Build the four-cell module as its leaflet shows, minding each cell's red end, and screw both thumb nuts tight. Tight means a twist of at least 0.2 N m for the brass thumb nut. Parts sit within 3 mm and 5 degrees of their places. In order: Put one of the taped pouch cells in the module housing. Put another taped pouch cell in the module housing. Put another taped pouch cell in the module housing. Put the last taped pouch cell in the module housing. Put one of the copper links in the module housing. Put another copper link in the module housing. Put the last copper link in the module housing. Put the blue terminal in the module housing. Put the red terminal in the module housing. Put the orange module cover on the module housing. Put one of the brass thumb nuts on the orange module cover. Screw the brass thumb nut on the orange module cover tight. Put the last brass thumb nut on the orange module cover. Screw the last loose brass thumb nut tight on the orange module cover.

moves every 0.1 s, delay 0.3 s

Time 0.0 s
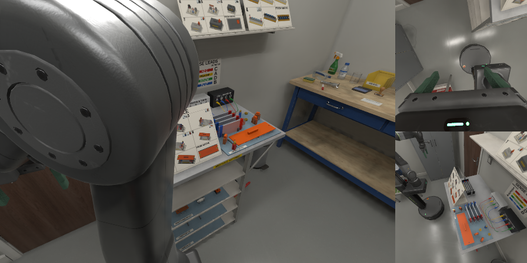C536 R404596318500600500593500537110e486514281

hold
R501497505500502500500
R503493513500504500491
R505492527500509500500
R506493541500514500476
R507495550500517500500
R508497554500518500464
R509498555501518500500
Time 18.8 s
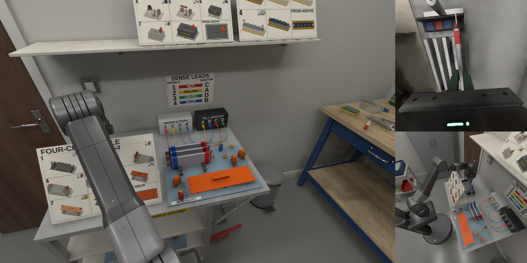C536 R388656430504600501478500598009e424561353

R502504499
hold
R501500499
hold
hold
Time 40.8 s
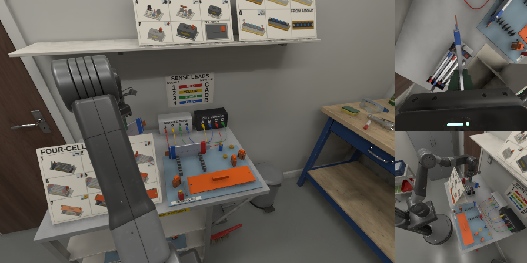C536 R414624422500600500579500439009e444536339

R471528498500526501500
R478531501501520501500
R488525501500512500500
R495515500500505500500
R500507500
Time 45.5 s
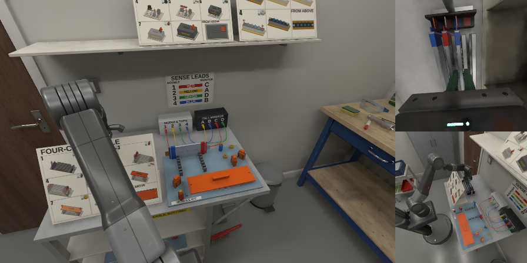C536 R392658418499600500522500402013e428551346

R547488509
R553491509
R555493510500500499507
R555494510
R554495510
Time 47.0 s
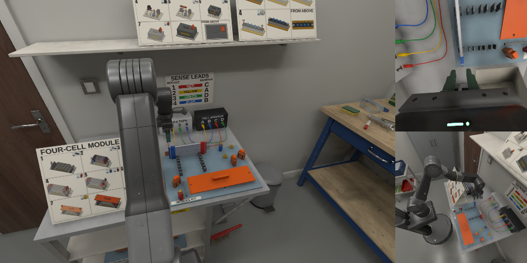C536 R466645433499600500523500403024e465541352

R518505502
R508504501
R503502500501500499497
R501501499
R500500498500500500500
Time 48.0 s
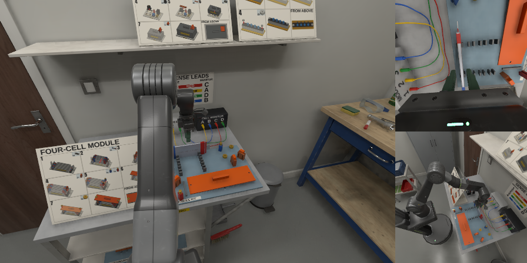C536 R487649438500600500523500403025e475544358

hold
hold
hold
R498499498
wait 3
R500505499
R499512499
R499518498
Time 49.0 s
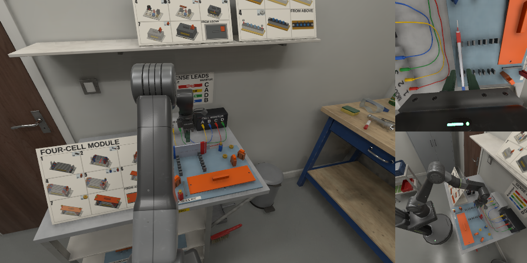C536 R486649437500600500523500403025e474544357

R499520498
R500518499
R500514499
R500508499
R499502498
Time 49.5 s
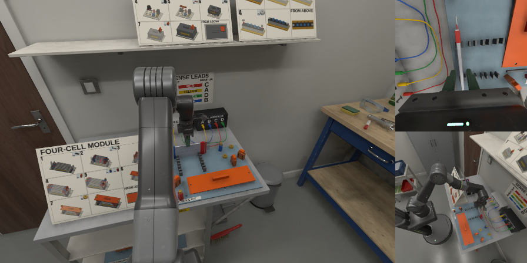C536 R486658437500600500523500403025e474547360

hold
R499498499500499500474
R500499499
R500499499500500500500
hold
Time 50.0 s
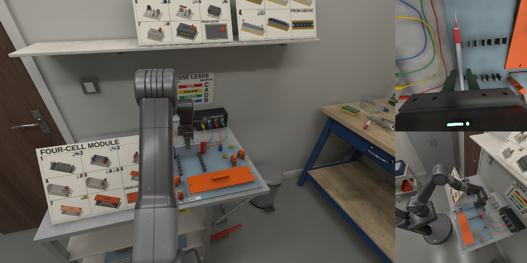C536 R486661437500600500523500403025e474549362

hold
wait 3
R500490499
R500479499
R499469499
R495463499
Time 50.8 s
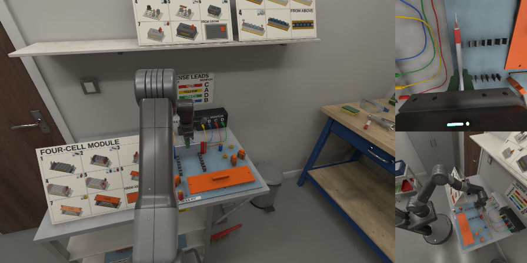C536 R486660437500600500524500403009e474549362

R483461497
R469463495
R458467494
R452472494
R450477493500501500500
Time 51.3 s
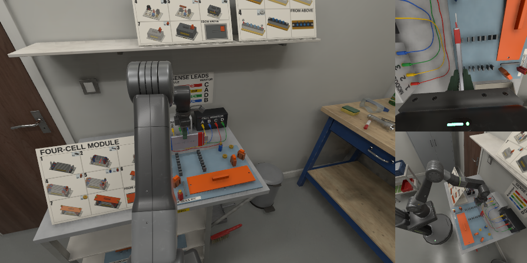C536 R481643437500600500523500403009e473543355

R448481492
R447484490
R447486489
R447489488
R447492486
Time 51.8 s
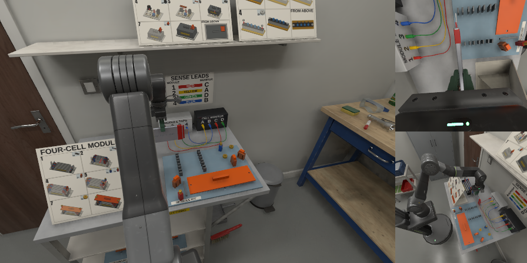C536 R454631433500600500523500403009e462538348

R448496484
R448498483
R449502481
R450506479
R452512478
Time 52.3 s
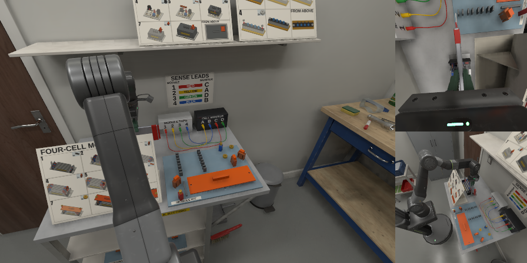C536 R425627426500600500523500403009e450537342

R455517479
R464523482
R474527485
R486523491
R495515496
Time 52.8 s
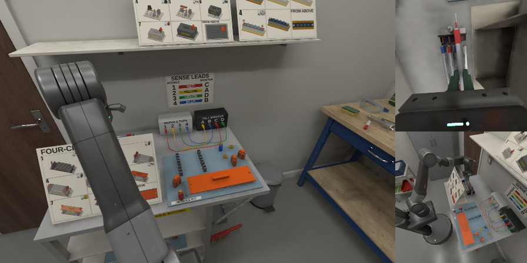C536 R398634415500600500523500403009e437539338

R500507498
R501503499
R501500499500501500500
hold
hold
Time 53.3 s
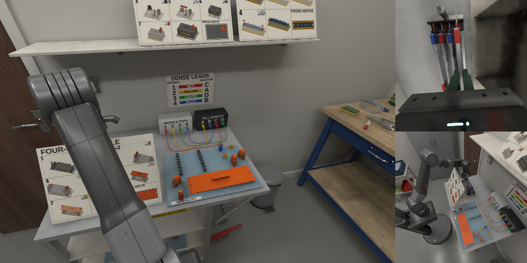C536 R393644412500600500523500403009e432543339

hold
hold
R502498500
hold
hold
R502498499
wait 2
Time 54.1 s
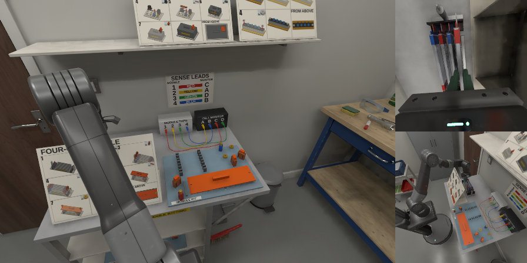C536 R393645412500600500522500402009e432543339

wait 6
R501505499500500502500
R501512499500500503500
R501514500500500503500
R502513500
R502511499
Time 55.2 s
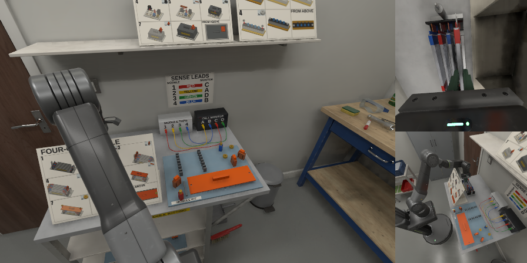C536 R393647412498600500522500402009e432543340

R501507499
R502505500
R503504500
R502505500
R501507499500500499500
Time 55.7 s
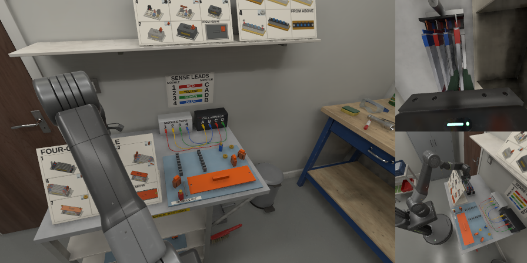C536 R393654412497600500522500402009e431545342

R500508499500500498500
R500508499501500497500
R500506499
R501504499
R501501499
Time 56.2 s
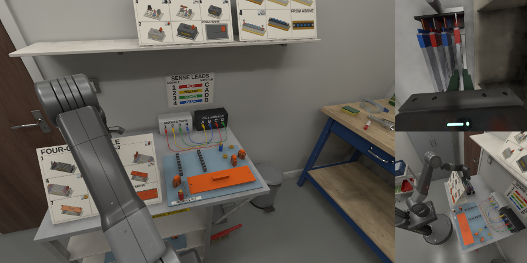C536 R393658412498600500522500402009e430548343

hold
hold
R501500499500500500515
R501500499500500500504
hold
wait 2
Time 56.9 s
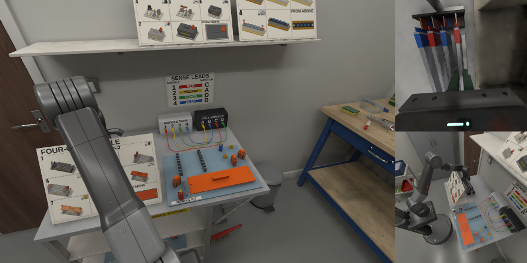C536 R393660412500600500522501402009e428549344

hold
R501494499
R501485499
R503478501
R507477503
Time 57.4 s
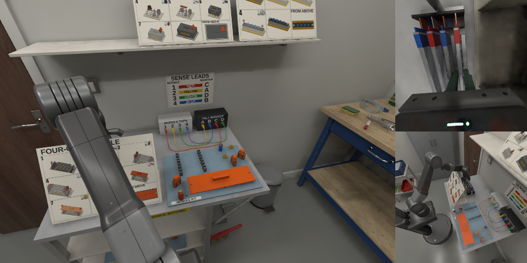C536 R393660412500600500522500402013e428549344

R518480509500500500505
R533485516
R545490519
R550493520
R552495519500499500503
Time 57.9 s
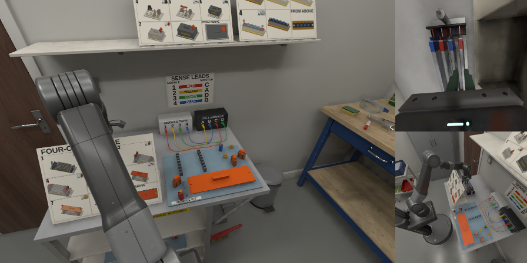C536 R398650416500600501522501402013e432545342

R553496516500497500500
R553498514500495500504
R554499512500493499500
R555500510500492499503
R555500508500491500500
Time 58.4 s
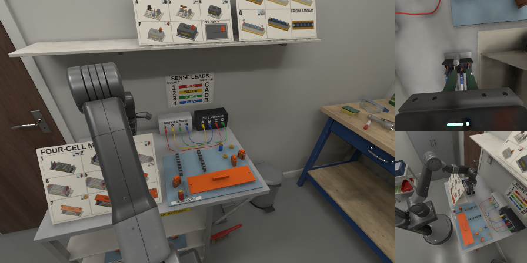C536 R426647426499600500525500403025e445542347

R555500507500489500503
R555500506501489499500
R554501504501489499503
R554502503500489499500
R555502502500489500500
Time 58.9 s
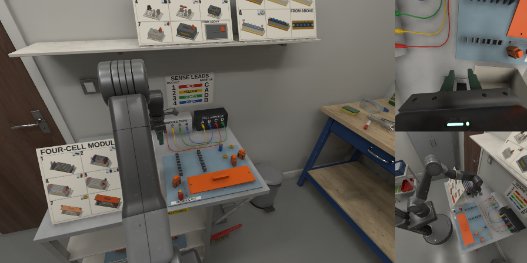C536 R456648431499600500542500409031e459541351

R555502502500489500500
R555502501500489499504
R555503500500490499500
R554503499500491500500
R554503499500491500500
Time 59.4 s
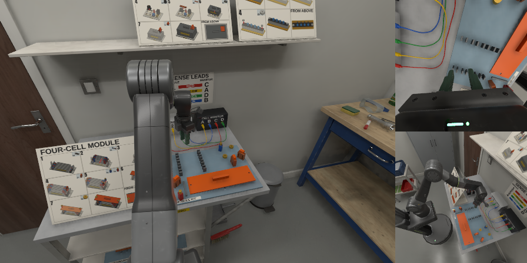C536 R486649433499600500560501420038e473542354

R554503498500492499500
R555503498500493499500
R554504498500494499500
R554505499501496499500
R554506498501498500500
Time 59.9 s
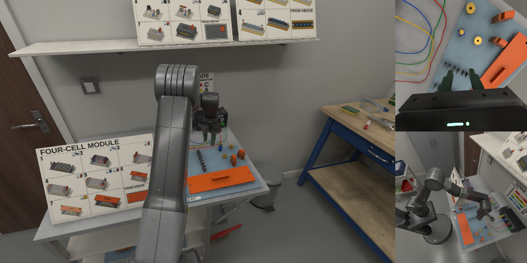C536 R517651433500600500573500432038e488545358

R554506498
R548506498
R538506498500500499500
R526505499
R515504499
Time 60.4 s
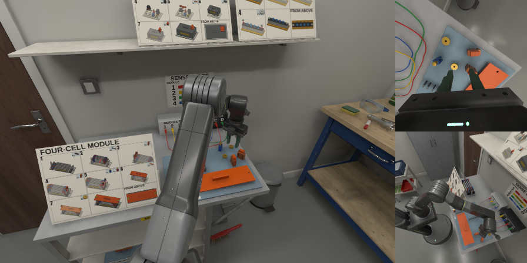C536 R547655433499600500577501436038e504553361

R507503499
R502502499
hold
hold
hold
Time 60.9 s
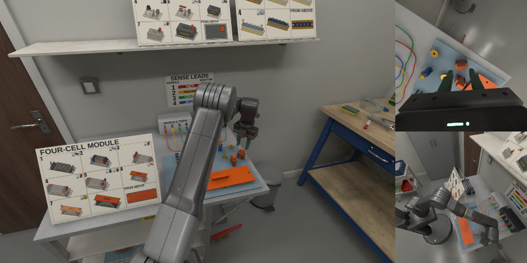C536 R557658433500600500577500436038e511558363

hold
hold
R498499498
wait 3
R499507498
R499516498
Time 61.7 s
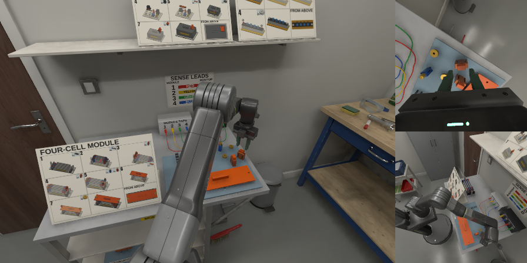C536 R557658433500600500577500436038e511558363

R499520498
R499518498
R499510498
R499502499
hold
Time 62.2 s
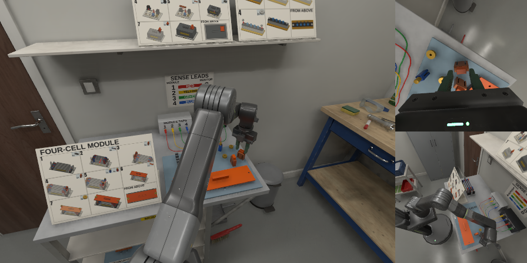C536 R557665433500600500577500436038e512560364

R500499499500500500461
hold
hold
hold
hold
hold
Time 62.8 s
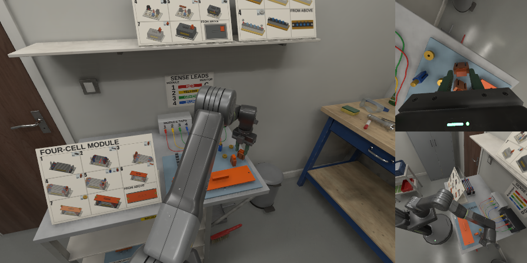C536 R557667433500600500577500436038e512562365

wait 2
R498490499
R494481500500501500500
R480473503500502500500
R466471505500504500500
R455473506500506500500
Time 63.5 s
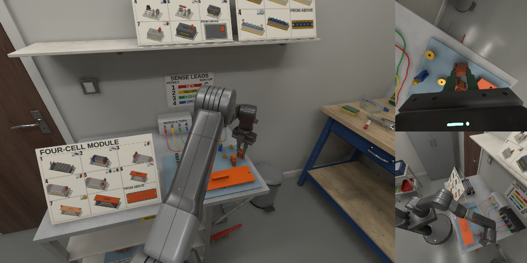C536 R556664433500600500576500436023e512561365

R451477505500506500500
R449479504500506500500
R447481503500507500500
R446483501501507500500
R447484500500506501500
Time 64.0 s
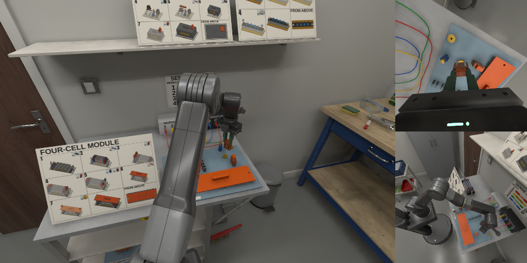C536 R535651436500600500570500429023e500552361

R447484499500506501500
R446485499500506500500
R446487497500506500500
R446487496500506500500
R446488495500506500500
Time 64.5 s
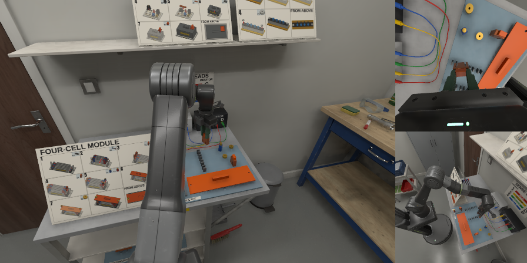C536 R506643437500600500561500420023e485544357

R445488494500506500500
R446489494500506501500
R446490494501506501500
R446490493501506500500
R445491492500506500500
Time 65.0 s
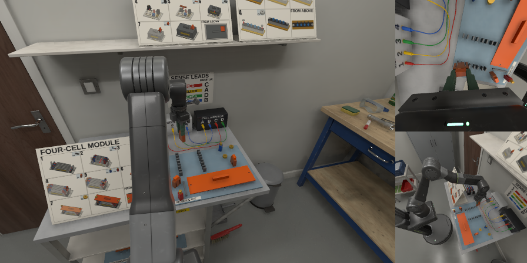C536 R476637435500600500551500414023e471539351

R445492492500506500500
R446493492500505500500
R446493491500505501500
R446494491500505501500
R446494491500505500500
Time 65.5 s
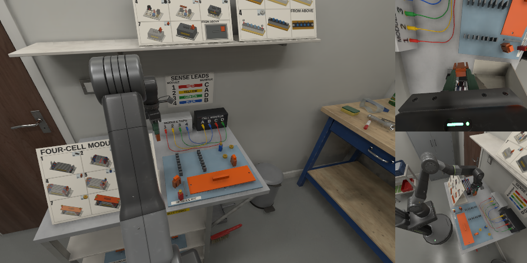C536 R446633431501600500541500409023e458537347

R446495491500505500500
R446496491500505501500
R447498491500505501500
R447500492500505500500
R446501492500504500500
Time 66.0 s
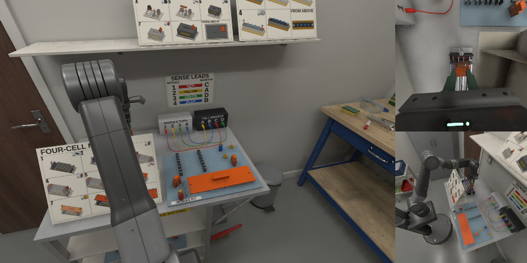C536 R416630427500600500531500405023e445540344

R446503492500503500500
R447505492501503501500
R448510493501502501500
R450515494
R456523495
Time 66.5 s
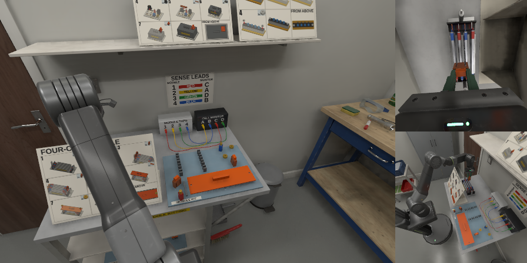C536 R386631423501600500524500403023e430548344

R465528496
R480525498
R492518499
R499510499
R501505499
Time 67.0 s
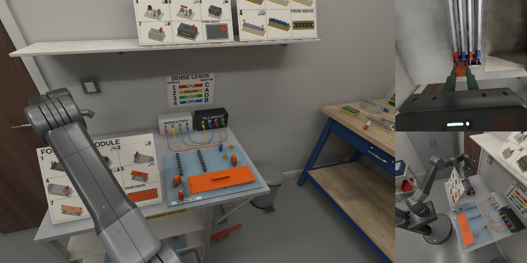C536 R362644420500600500523500403023e415563346

R502502499500501500500
R502500500
R502499500
hold
hold
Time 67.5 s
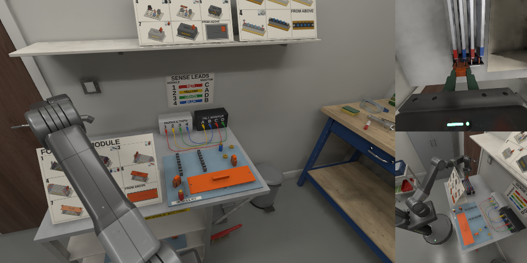C536 R360649420500600500522500402023e413566346

hold
hold
hold
R503498500
hold
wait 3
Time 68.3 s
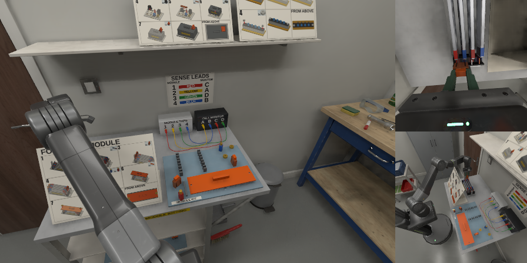C536 R361649420500600500522500402023e413566347

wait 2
R501504499
R501510498501500499500
R501514499
R501514499
R502513499
R501511500
R500509500
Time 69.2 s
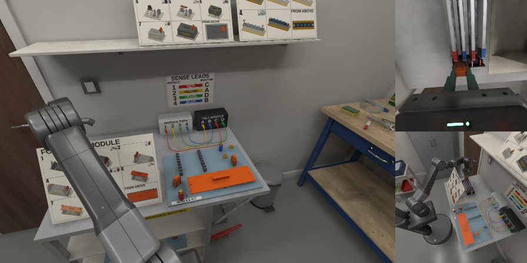C536 R361653420501600501522501402023e412567347

R501506499
R501502499
hold
hold
R501500500500500500514
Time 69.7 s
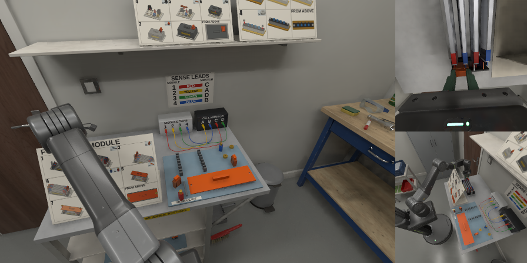C536 R361660420501600501522501402023e411570348

R501500500500500500512
hold
hold
R502499499
hold
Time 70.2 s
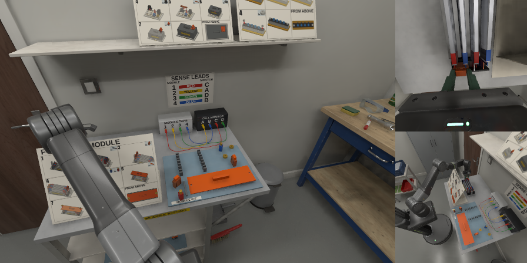C536 R360660420501600501522501402037e411570348

R502493499
R501484499
R503478500500499501500
R507477500500497500500
R517477503500492500500
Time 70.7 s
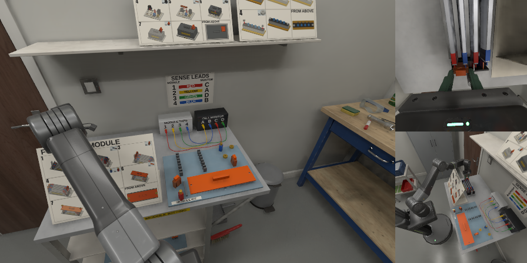C536 R361658420501600501522501402035e411570348

R531478506500486500500
R543479508500481500500
R549479508499477500500
R552480508499475500500
R553482508500475499500
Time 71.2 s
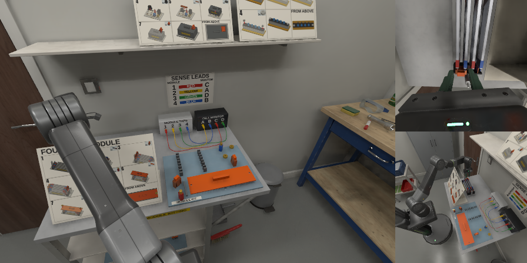C536 R370646422501600501537501407035e417562347

R553483507500475499504
R553483506500475500500
R554484505499475500500
R554485503499474499500
R553486501500473499500
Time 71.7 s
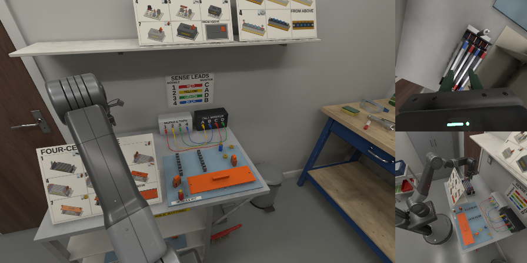C536 R398636427500600501576500435036e433548346

R553486499500472500500
R554486497500472500500
R554488494500471499503
R554489490500470499500
R553491486499469499500
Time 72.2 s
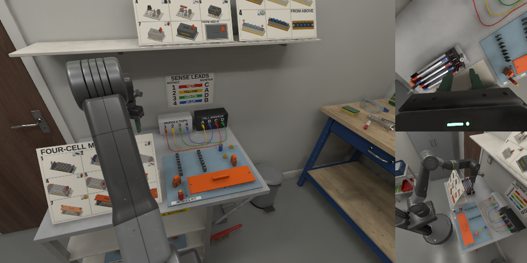C536 R428629428500600501598501480039e448538344

R551494481499469499500
R548497475500469500496
R543502468500469500500
R537508461500471499500
R529515458500476499500
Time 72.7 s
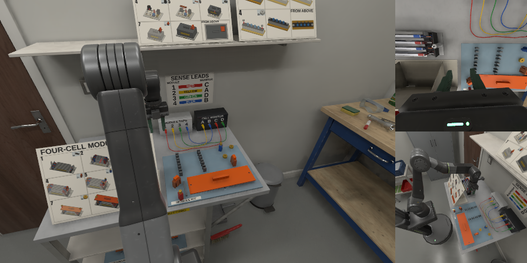C536 R457624421500600500593500537042e462530337

R522523457500481499500
R515532459499488500500
R508539464499494500500
R504543473
R502543482
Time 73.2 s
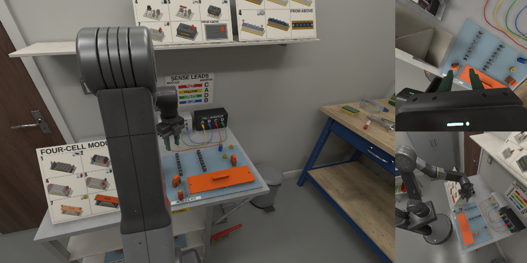C536 R474633400500600501566500575038e471522324

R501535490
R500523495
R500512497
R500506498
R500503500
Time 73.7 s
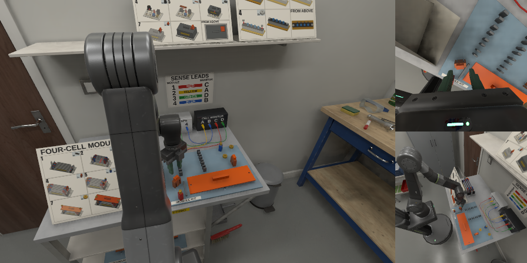C536 R475654389500600500564500577038e470525329

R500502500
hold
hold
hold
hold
